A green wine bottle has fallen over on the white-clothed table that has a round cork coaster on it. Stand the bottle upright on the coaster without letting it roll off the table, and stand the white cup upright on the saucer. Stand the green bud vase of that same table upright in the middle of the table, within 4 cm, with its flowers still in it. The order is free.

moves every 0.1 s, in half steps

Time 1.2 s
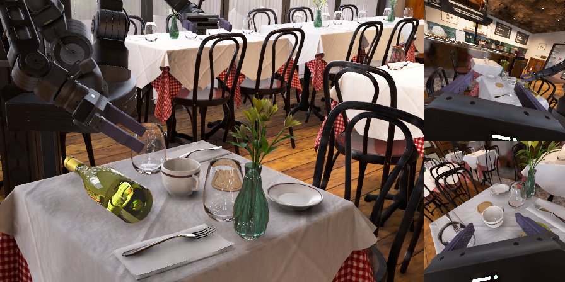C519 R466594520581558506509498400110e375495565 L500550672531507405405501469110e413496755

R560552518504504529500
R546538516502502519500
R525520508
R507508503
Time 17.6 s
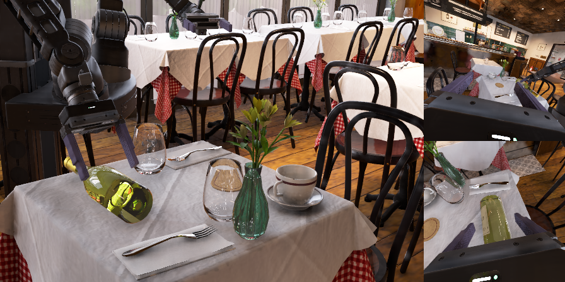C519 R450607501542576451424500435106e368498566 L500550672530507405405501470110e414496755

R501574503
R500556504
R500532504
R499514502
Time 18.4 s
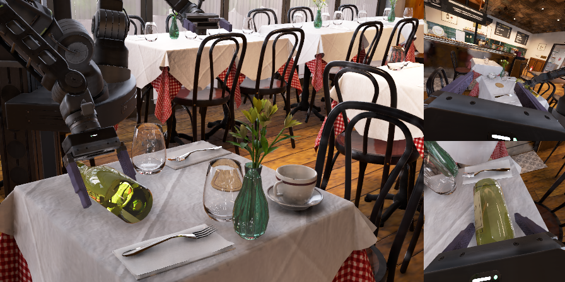C519 R450620501542577452424500435106e362513556 L500550672530507405405501470110e414496755

R499500502500500500460
R499500502
R500498500500500500465
hold
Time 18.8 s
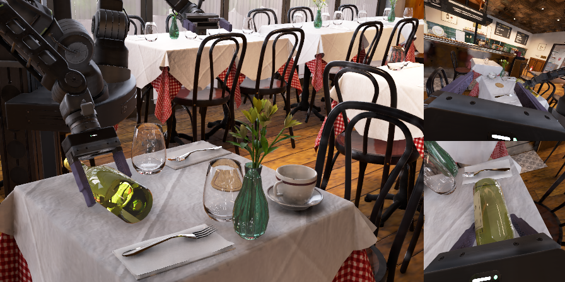C519 R450620501542577452424500435081e362513556 L500550672530507405405501470110e414496755

hold
hold
hold
R498490499
R498478499
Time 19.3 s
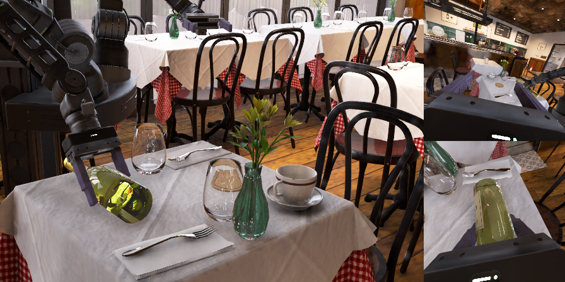C519 R450620501542577452424500435077e362512556 L501550672530507405405501470110e414496755

R502462501
R503454504
R498460504
hold
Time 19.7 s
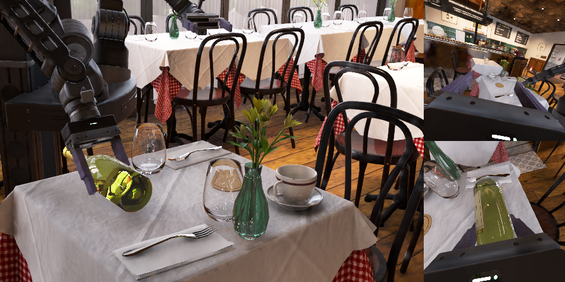C519 R450613501541577452424500435077e366503562 L501550672530507405405501470110e414496755

hold
hold
R503484504500506496500
R504476506501514494500e497498510
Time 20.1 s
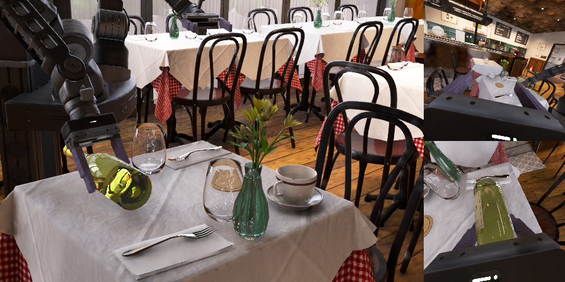C519 R450612501541577451423501436077e366503562 L501550672530507405405501470110e414496755

R505472512504520491500e501492512
R507470512511526487500e503490512
R509468513514528485500e506488516
R513468515517528484500
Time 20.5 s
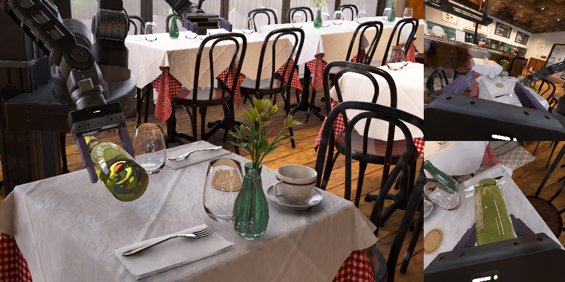C519 R452607504538578450412513453077e367500565 L501550672530507405405501470110e414496755

R512468517517526484500
R514468518517526484500
R516470517517524484500e492504507
R519470516518524482500
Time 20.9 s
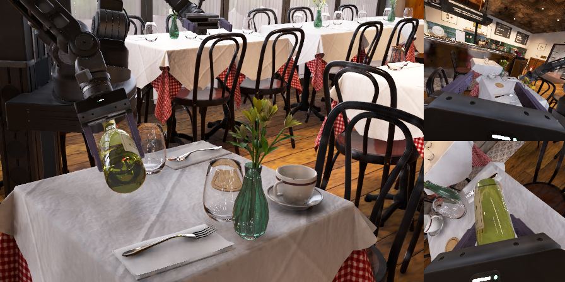C519 R455602507537581454407528476077e368498567 L501550672530507405405501470110e414496755

R518470518520524481500
R518470518519522483500
R520470519519522483500
R523470518522522482500
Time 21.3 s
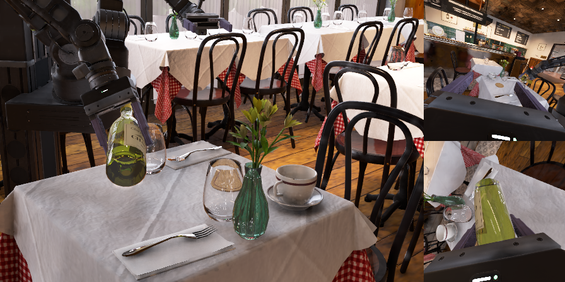C519 R459597510539583459409541496077e365500568 L501550672530507405405501470110e414496755

R524474519522520482500
R527474518520520481500e490518488
R528478520521520484500e495516487
R530480521524518483500
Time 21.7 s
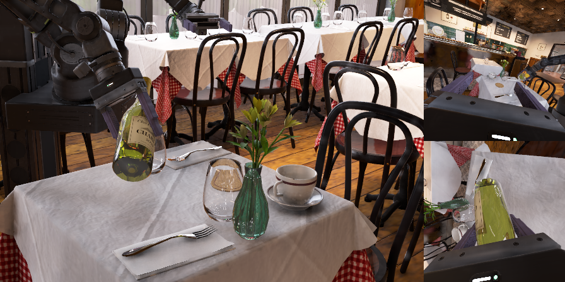C519 R466593515544584469418552523077e363503565 L501550672530507405405501470110e414496755

R532484520524518483500
R533486518524518483500
R535488519524518483500
R535490519526518484500
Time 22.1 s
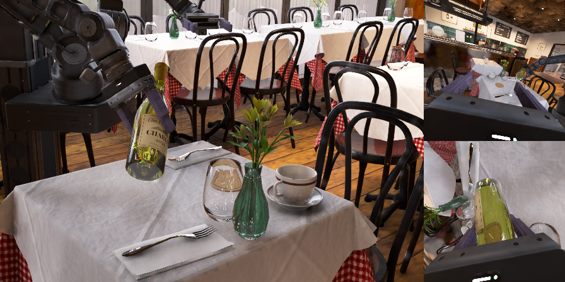C519 R474591519552583480430555545077e365505561 L501550672530507405405501470110e414496755

R537490520528516484500
R540490519528516484500
R540492519527516486500
R540492519527514486500
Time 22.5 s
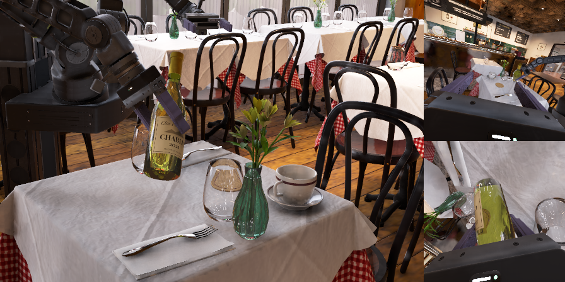C519 R483591523559581491443549566077e368509555 L501550672530507405405501470110e414496755

R541490520527514486500
R544490519528514487500
R548490521530514488500
R549490522529514490500
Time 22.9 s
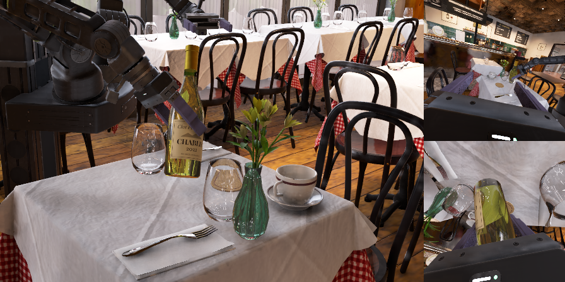C519 R494591527566575503455536582077e372514548 L501550672530507405405501470110e414496755

R550490524531514491500e526528468
R554488526531512491500
R558486526532512493500
R559486529531512495500
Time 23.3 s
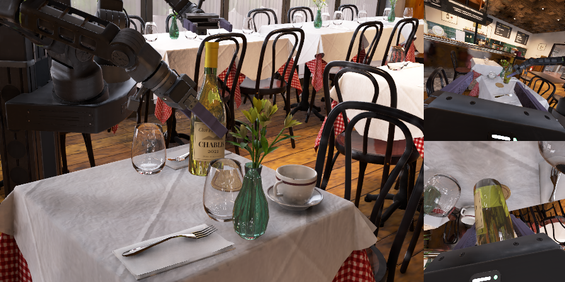C519 R507591532571569515465516592077e379520540 L501550672530507405405501470110e414496755

R557496530527508495500
R549508526520506496500
R531510518512504499500
R509504509503502499500
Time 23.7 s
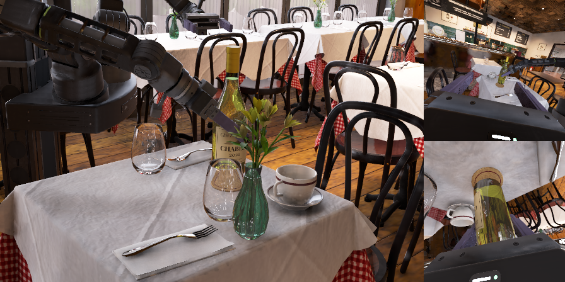C519 R518593537573564523470500595077e388525535 L501550672530507405405501470110e414496755

R498496504
hold
hold
hold
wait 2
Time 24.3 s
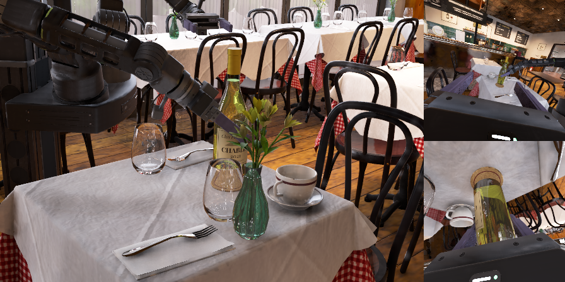C519 R518594538573564522470501596077e388525535 L501550672530507405405501470110e414496755

R494490504
hold
hold
hold
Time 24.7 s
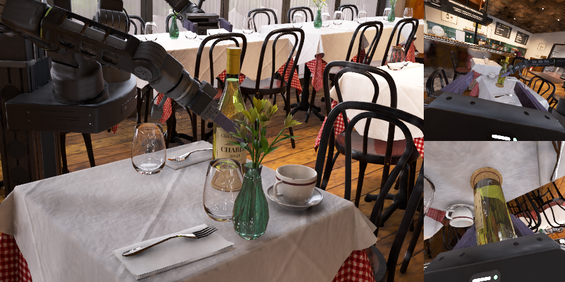C519 R518594538573564522470501596077e388525535 L501550672530507405405501470110e414496755

R499498502
R498506504502500501500
R496516503
R496520503
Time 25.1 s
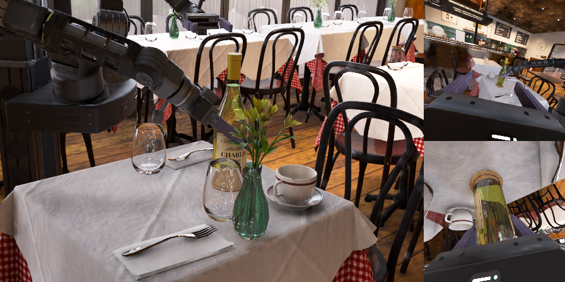C519 R518598538573564523470500596077e389527534 L501550672530507405405501470110e414496755

R496514503
R498510504500500500529
hold
hold
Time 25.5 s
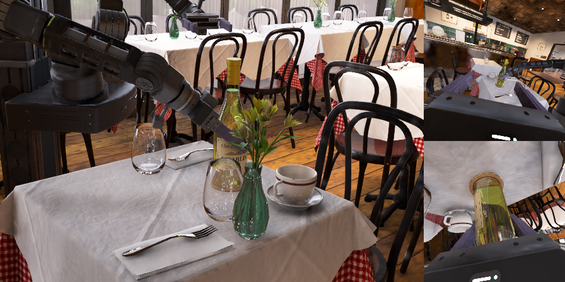C519 R518600538573564523470500596087e389528534 L501550672530507405405501470110e414496755

hold
hold
R497502501
hold
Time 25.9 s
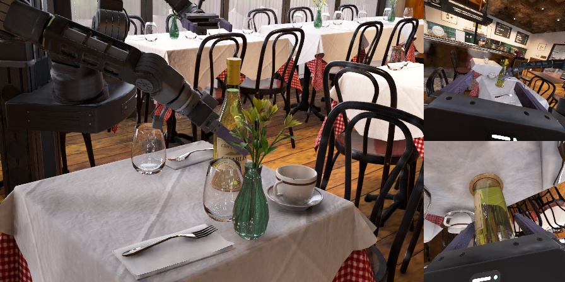C519 R518600538573564523470500596106e389528534 L501550672530507405405501470110e414496755

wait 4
R498500499
hold
R500498500
hold
hold
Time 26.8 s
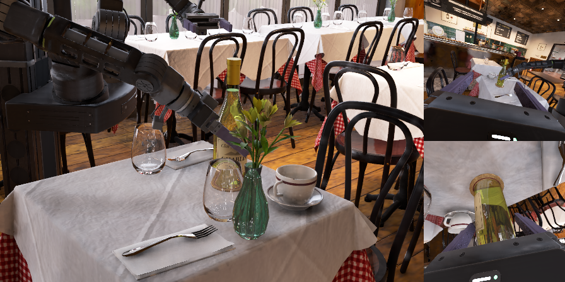C519 R518600538573564523470500596106e389528534 L501550672530507405405501470110e414496755

R490490497
R478480494
R455460487e449504513
R438446481500498500500e430508520
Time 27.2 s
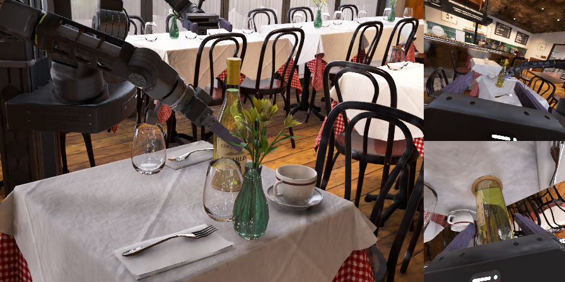C519 R513596537573564523470500596106e383528535 L501550672530507405405501470110e414496755

R442450478490492502500e447496521
R457464483481486506500e472484517
R472476484474484507500
R482484482471482508460
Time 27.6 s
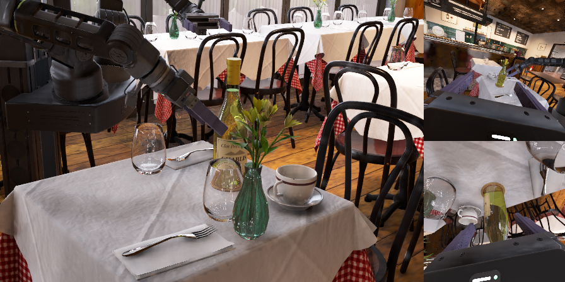C519 R504588533570569521464509593106e376525539 L501550672530507405405501470110e414496755

R487488480471480508460
R491490478470480507460
R493494477470482507462
R497496479470482507500
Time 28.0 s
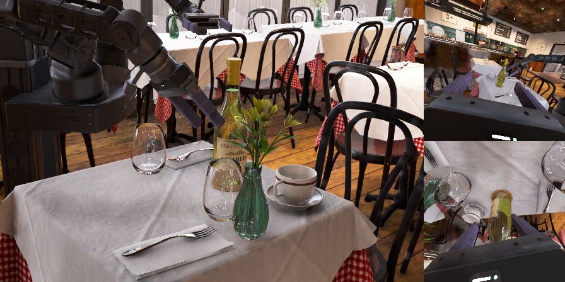C519 R501586527562578513448528581084e378520541 L501550672530507405405501470110e414496755

R501496476469480509500
R501496476469480509500
R502498477470482507500
R502498479470482507500
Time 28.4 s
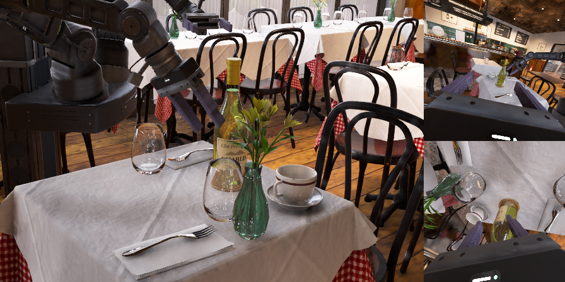C519 R501585522556583503435542563064e383516541 L501550672530507405405501470110e414496755

R502496479470482507500
R502498477471482508500
R502498477470482507500
R502496477469482509500
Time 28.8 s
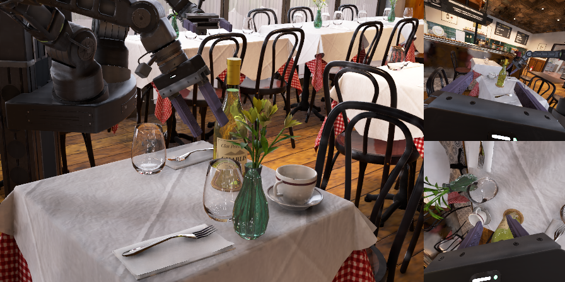C519 R502585516551586491424550542064e387512543 L501550672530507405405501470110e414496755

R502496479469482509500
R504496478470482507500
R504496478470480507500
R503496479470480507500
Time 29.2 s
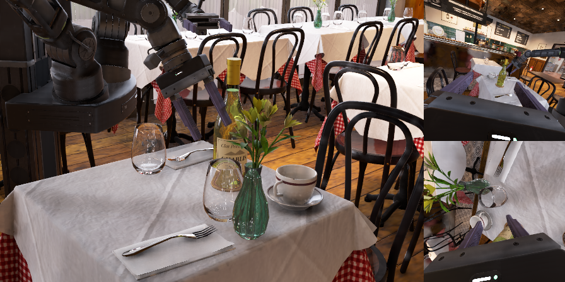C519 R503585511547585478416551518064e390507545 L501550672530507405405501470110e414496755

R503496479470482507500
R504496478470482507500
R504496478470482507500
R504496478470482507500
